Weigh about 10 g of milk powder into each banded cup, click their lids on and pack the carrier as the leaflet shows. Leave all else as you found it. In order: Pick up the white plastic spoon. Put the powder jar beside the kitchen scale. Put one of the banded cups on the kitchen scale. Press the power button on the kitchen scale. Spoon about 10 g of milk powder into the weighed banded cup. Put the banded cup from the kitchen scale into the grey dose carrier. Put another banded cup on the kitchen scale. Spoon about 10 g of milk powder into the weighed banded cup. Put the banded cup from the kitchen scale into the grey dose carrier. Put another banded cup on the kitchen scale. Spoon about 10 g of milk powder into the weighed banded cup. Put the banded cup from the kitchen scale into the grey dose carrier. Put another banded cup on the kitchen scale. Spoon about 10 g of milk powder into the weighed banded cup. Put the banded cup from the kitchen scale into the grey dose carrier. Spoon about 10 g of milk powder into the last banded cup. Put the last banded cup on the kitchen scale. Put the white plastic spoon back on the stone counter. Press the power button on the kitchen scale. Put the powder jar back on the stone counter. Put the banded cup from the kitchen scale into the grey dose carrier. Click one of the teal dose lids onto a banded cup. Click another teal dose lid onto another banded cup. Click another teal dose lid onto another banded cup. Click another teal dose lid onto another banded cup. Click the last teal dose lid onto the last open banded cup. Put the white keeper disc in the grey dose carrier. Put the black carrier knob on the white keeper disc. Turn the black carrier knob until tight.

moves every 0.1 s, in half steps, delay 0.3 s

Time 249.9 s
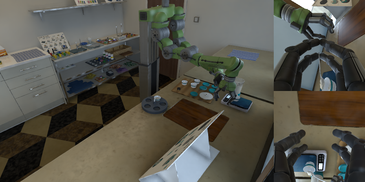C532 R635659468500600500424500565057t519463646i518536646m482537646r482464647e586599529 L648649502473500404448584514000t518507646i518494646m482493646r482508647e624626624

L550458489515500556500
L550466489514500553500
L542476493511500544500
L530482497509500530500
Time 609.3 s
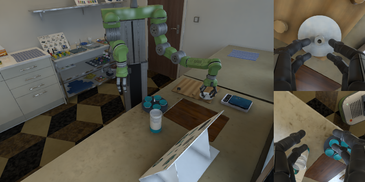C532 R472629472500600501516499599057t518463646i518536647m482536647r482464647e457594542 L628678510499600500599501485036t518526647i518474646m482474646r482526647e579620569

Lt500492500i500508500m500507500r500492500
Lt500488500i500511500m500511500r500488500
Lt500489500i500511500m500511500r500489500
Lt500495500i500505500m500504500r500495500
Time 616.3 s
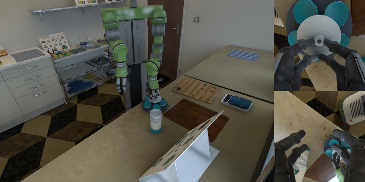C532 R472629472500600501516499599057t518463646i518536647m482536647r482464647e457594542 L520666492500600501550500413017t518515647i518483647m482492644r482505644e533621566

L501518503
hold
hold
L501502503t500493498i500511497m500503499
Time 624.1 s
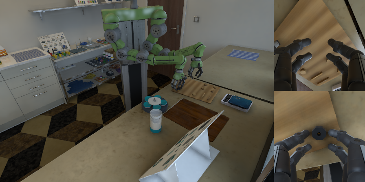C532 R579681550500600500413500451034t518475647i518525647m482525647r482475647e505616572 L619664567500600500599500515034t518525647i518475647m482475647r482525647e556626605

Rt500505498i500495498m500496498r500505498
Rt500509496i500489496m500491496r500510496
Rt500513495i500483493m500487494r500515494
R497494501i500483494
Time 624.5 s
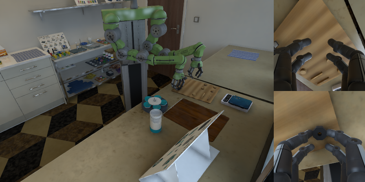C532 R579681550500600500413500451025t518481647i518522647m482518647r482482646e505616572 L619664567500600500599500515034t518525647i518475647m482475647r482525647e556626605

R497484501t500512496i500482494
R497470501m500497499r500503499
R497458501
R497458501
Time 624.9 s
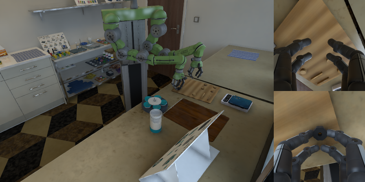C532 R579681549500600500413500451023t518482646i518521646m482508642r482494642e505615572 L619664567500600500599500515034t518525647i518475647m482475647r482525647e556626605

R497466501t500511496i500484495m500498500r500502500
R497478503t500510496m500499500r500501500
Ri500485495
Rt500509497i500486496m500501500r500499500
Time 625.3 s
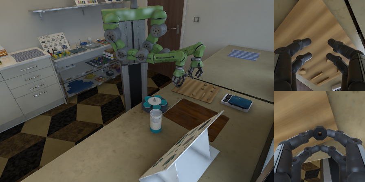C532 R579673549500600500413500451023t518482646i518521646m482508642r482494642e505612572 L619664567500600500599500515034t518525647i518475647m482475647r482525647e556626605

Rt500508497i500487496
Rm500501501r500498501
Ri500488497m500501501 Lt500496501i500501501m500501501r500499501
Ri500488496 Lt500483502i500500505m500500505r500495503
Lt500462499i500510507m500510507r500495508
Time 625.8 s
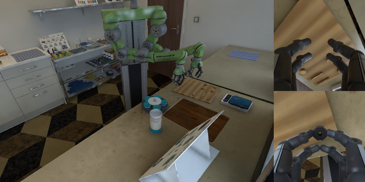C532 R579671550500600500413500451023t518482646i518521647m482509643r482493642e505612572 L619664567500600500599500515034t518525647i518475647m482475647r482525647e556626605

Lt500447488i500515507m500515507r500488507
Lt500452482i500516504m500516504r500488505
Lm500511501r500490501
Lt500476483m500505500
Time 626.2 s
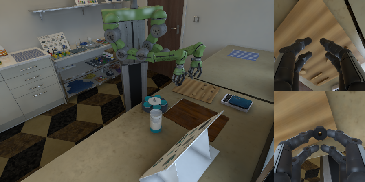C532 R579671550500600500413500451023t518482646i518521647m482510643r482492643e505612572 L619664567500600500599500515000t519485647i518476656m482482655r482519655e556626605

Lt499487491i500513499m500503499r500497499
Lt497492492i500527490m500505493r500493492
Lt488507498i500525474m500506477r500494476
Lt485517500i500518457m500501460r500497460
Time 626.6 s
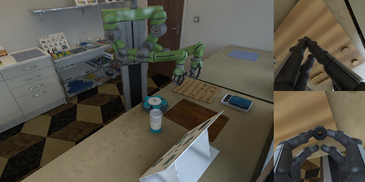C532 R579671550500600500413500451023t518482646i518521647m482510643r482492643e505612572 L619664567500600500599500515000t518478645i518469658m482490656r482511655e556626605

Lt487519502i500513457m500495460r500504461
Lt495512501m500495476r500504477
Lt496508501i500496492
Li500498497m500497497r500503496
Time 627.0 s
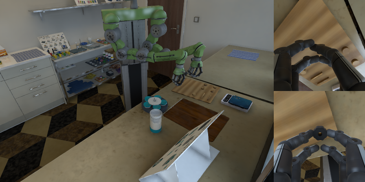C532 R579671550500600500413500451023t518482646i518521647m482510643r482492643e505612572 L619664567500600500599500515000t504494645i518490621m482493621r482507620e556626605

Lt498502501i500500497m500498496
Lr500501497 B497503495
Rt500507498 B492511481
Rm500501500 B486520465
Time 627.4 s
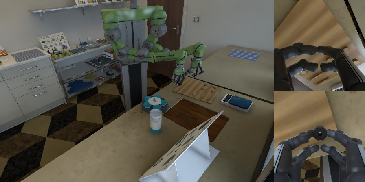C532 R579671550500600500413500451023t518482646i518521647m482510643r482492643e505612572 L619664567500600500599500515000t500502646i518487610m482489610r482511609e556626605

Rr500499500 B483525458
Ri500489496 Lt500499500i500501499 B484522464
Ri500490497m500501500r500498500 B490513479
Rr500499500
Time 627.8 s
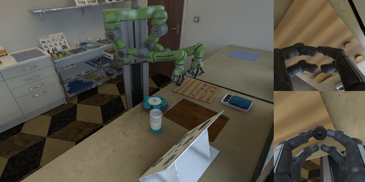C532 R578671548500600500409500459023t518482647i518521646m482510643r482492643e507612578 L619664562500600500600500506000t500501646i518488609m482489608r482511608e560626606

Rt500509497i500489497m500499500r500501500
Ri500487496m500498499r500502499
Rr500503499
Rr500501500
